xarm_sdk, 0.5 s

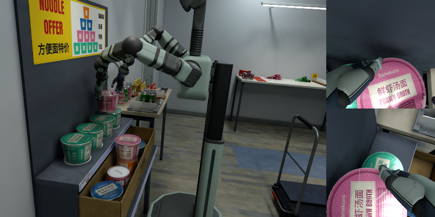R 533 -3 455, 55 60 -58, -13 -62 -77, 24, tips 50 78 70, 28 111 90, 5 119 95, -17 109 93. L 543 39 465, -26 -86 -43, -59 -21 78, 29, tips 51 -79 71, 27 -117 86, 5 -124 91, -18 -113 90. Base. Camera 57 1338 773, 11 -95 -29, -99 -13 7
right.set_servo_cartesian([533.5, -2.7, 454.6, -126.7, -15.4, -31.1])
right.set_gripper_position(256)
right.move_thumb(49.9, 78.3, 70.2)
right.move_index(27.5, 111.1, 90.2)
right.move_middle(5.4, 119.2, 95.5)
right.move_ring(-17.1, 109.3, 93.1)
left.set_servo_cartesian([542.8, 38.7, 464.7, 119.3, -27.2, -31.1])
left.set_gripper_position(309)
left.move_thumb(50.9, -78.7, 70.7)
left.move_index(27.5, -116.9, 85.5)
left.move_middle(4.8, -124.3, 91.2)
left.move_ring(-17.5, -113.1, 90.5)
base.move(0.0, 0.0, 0.0)

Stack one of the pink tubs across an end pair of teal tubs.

right.set_servo_cartesian([534.2, 9.3, 442.7, -125.4, -15.5, -47.7])
right.set_gripper_position(223)
right.move_thumb(49.7, 78.3, 70.3)
right.move_index(26.5, 107.0, 93.3)
right.move_middle(5.2, 115.3, 97.8)
right.move_ring(-15.9, 104.1, 97.1)
left.set_servo_cartesian([551.3, 41.0, 452.4, 117.7, -27.5, -46.7])
left.set_gripper_position(292)
left.move_thumb(50.8, -78.7, 70.8)
left.move_index(27.6, -116.9, 85.5)
left.move_middle(4.3, -124.6, 90.9)
left.move_ring(-16.5, -106.2, 95.5)
base.move(0.0, 0.1, 0.0)
